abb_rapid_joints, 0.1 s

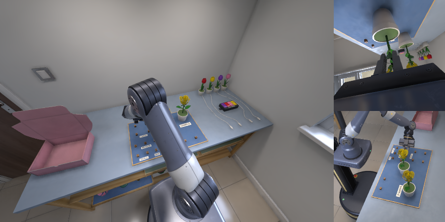R joints -23 48 83 -48 80 -46, 508 11 161, 0 -79 -61, 100 1 -2, 18. Torso joints 523. Base. Camera 18 128 751, 67 -23 -70, -32 -95 0
MoveAbsJ [-22.5,48.3,82.8,-47.5,80.0,-46.1], vmax, fine, tool0;
g_MoveTo 17.8;
Set_torso [522.7];
Set_base [0.0,0.0,0.0];

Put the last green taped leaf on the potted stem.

MoveAbsJ [-22.4,48.3,82.9,-47.6,79.9,-46.1], vmax, fine, tool0;
g_MoveTo 37.8;
